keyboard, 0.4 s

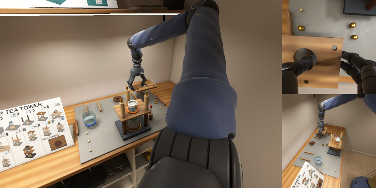R -32 514 919, -1 100 1, -89 -1 -45, 59, tips 0 -42 176, 15 40 178, -15 40 178. Base. Head -62 32. Camera 1482, 0 54 84, 100 0 0

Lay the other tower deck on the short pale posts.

> d24 r53 s53 x15
